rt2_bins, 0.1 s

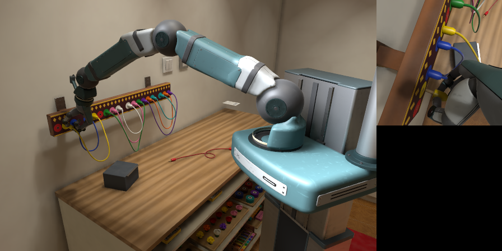R 572 -552 1102, 78 -14 -61, -62 -28 -73, 3, tips 18 33 106, 18 58 108, 6 45 63. Base. Camera 535 530 1506, -36 -86 -37, -92 39 0

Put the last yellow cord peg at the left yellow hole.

0 128 128 128 128 128 128 255 128 128 128 128 128 128 128 128 128 128 128 128
